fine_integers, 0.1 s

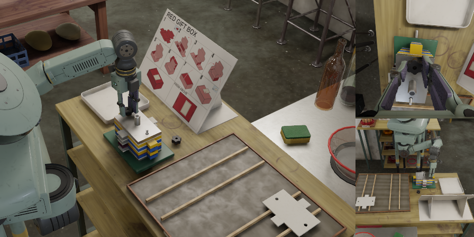R 508 345 129, 0 0 -100, 91 41 0, 30. Base. Camera 275 -860 1126, 24 72 -65, 95 -30 3
50780,34499,12904,17084,26354,-50,3040,0,0,0

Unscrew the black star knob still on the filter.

50789,34447,13004,10519,29585,-45,1985,-3,2,0
